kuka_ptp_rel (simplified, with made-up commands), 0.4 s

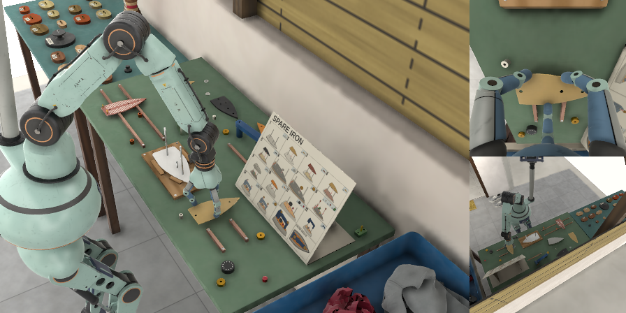R joints 44 33 115 13 27 -20, 301 -316 50, 1 0 -100, 81 -59 1, 68, tips 0 -38 146, 26 18 147, -49 29 148. Torso joints 276. Base. Camera -374 -1370 1246, 46 62 -63, 80 -60 0

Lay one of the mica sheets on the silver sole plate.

PTP_REL {A1 -0.07, A2 -6.62, A3 0.60, A4 -2.19, A5 5.83, A6 4.83}
GRIP(52.6)
